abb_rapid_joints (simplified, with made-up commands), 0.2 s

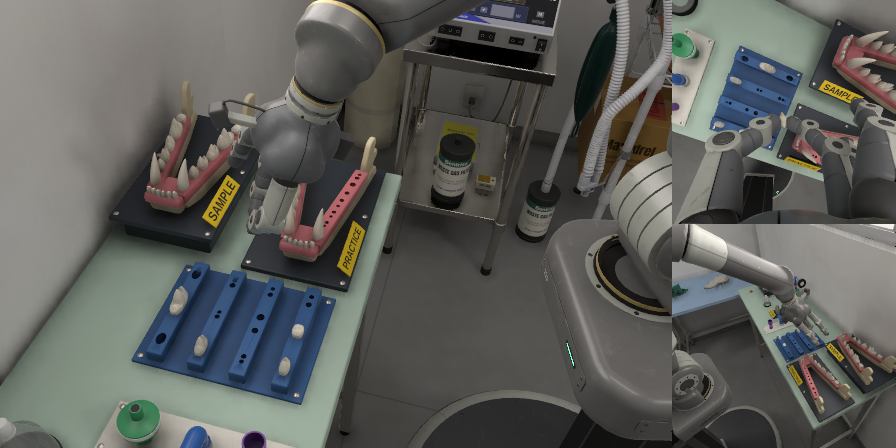R joints -10 2 -18 124 -7 38 65, 546 -66 164, 35 -4 -94, 7 -99 7, 4, tips 0 -16 175, 30 95 176, 0 12 178, -30 95 176. Torso joints 705. Base. Camera 480 554 746, -4 -72 -70, -100 1 5
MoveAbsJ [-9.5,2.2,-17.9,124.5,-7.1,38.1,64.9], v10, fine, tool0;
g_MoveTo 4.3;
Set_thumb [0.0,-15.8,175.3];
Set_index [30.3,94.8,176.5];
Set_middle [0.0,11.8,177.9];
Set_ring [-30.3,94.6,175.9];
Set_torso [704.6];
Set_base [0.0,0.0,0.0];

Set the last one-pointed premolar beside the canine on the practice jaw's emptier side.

MoveAbsJ [-9.0,1.0,-19.6,125.4,-8.9,40.1,86.3], v150, fine, tool0;
g_MoveTo 0.0;
Set_thumb [0.0,-7.1,171.6];
Set_index [30.3,94.4,176.7];
Set_middle [0.0,-2.3,171.8];
Set_ring [-30.3,94.8,175.6];
Set_base [0.1,0.0,0.0];
